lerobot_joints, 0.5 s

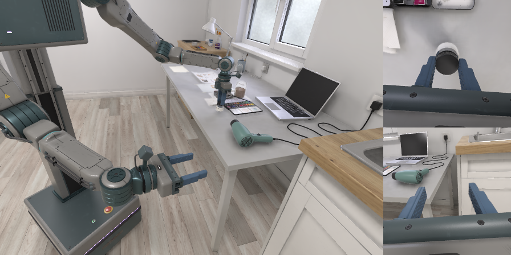R joints 29 -10 55 81 -58 86, 730 62 151, 44 90 -5, 90 -44 0, 68. L joints 12 50 71 49 -90 -142, 492 658 80, 0 0 -100, 79 -61 0, 36. Torso joints 811. Camera 953 -298 528, -48 71 -52, 81 59 6
{"right_j1.pos": 28.8, "right_j2.pos": -10.4, "right_j3.pos": 55.4, "right_j4.pos": 80.8, "right_j5.pos": -57.9, "right_j6.pos": 85.5, "right_grip.pos": 62, "left_j1.pos": 12.0, "left_j2.pos": 49.9, "left_j3.pos": 71.3, "left_j4.pos": 48.6, "left_j5.pos": -89.6, "left_j6.pos": -141.6, "left_grip.pos": 32, "t1.pos": 810.8}

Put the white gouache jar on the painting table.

{"right_j1.pos": 28.8, "right_j2.pos": -10.4, "right_j3.pos": 55.5, "right_j4.pos": 80.8, "right_j5.pos": -57.8, "right_j6.pos": 85.5, "right_grip.pos": 62, "left_j1.pos": 11.6, "left_j2.pos": 49.2, "left_j3.pos": 67.2, "left_j4.pos": 47.9, "left_j5.pos": -86.3, "left_j6.pos": -144.5, "left_grip.pos": 24, "t1.pos": 810.9}
